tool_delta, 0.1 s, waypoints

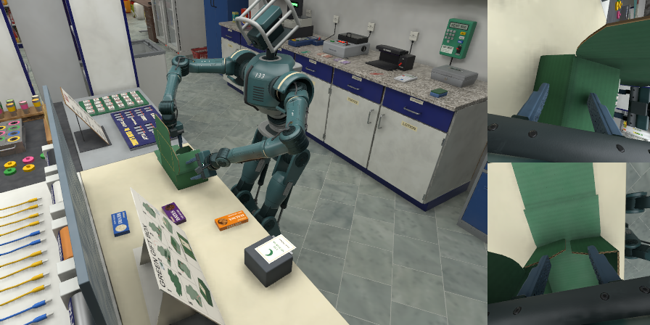R -351 819 1421, 2 100 1, 85 -3 53, 59. L -237 814 1212, -73 55 40, -29 -78 55, 61. Base. Camera 906, -1 54 84, 100 1 0

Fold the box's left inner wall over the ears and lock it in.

R502500517498500500502 L501499502500499500501 B501500500
